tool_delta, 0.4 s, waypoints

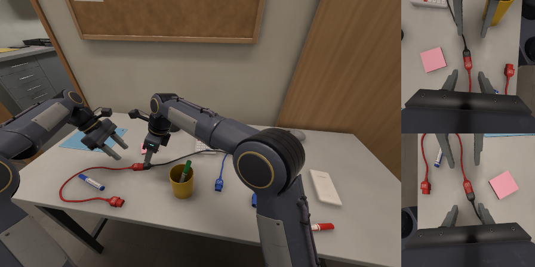R -187 419 416, -39 92 3, 9 1 100, 48. L -302 417 427, 48 87 -3, -8 1 -100, 48. Base. Camera 514, 0 61 79, 100 0 0

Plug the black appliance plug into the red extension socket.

R494501460500500500500 L498500461500500500500 B500500500
